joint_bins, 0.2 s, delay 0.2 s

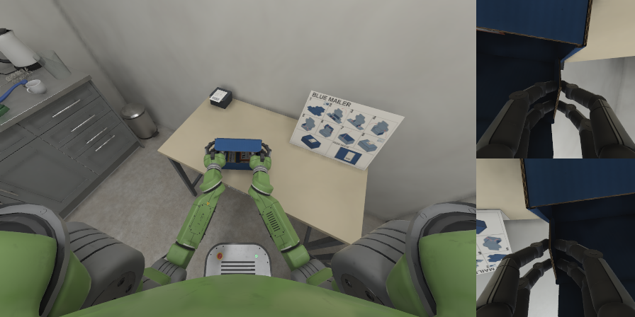R joints -24 -17 11 103 -42 -42 -19, 573 -106 941, 96 -9 -26, 11 99 8, 3, tips 19 -14 147, 18 5 145, -18 8 146, -18 -11 147. L joints -22 -17 11 103 -36 -38 -27, 583 105 945, 96 4 -26, -7 99 -9, 0, tips 19 10 146, 18 -4 145, -18 -8 146, -18 7 146. Torso joints 754. Base. Head 0 57. Camera 101 0 1587, 54 0 -84, 0 -100 0

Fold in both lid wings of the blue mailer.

147 110 138 137 171 145 70 91 128 118 128 128 139 129 128 137 128 128 118 128 128 129 128 127 128 128 127 0 128 128 128 128 128 128 128 128 128 128 128 128 128 128 128 128 128 128
